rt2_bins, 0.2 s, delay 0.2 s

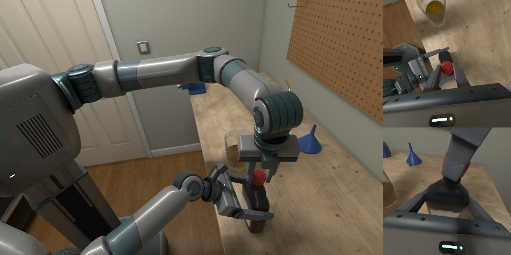R 659 380 122, 58 62 -53, 74 -68 0, 113. L 649 366 238, -10 14 -98, 84 55 0, 38. Camera 760 -1 718, -54 57 -62, 78 62 -11

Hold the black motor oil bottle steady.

0 128 128 128 128 128 128 50 128 128 122 121 123 128 198
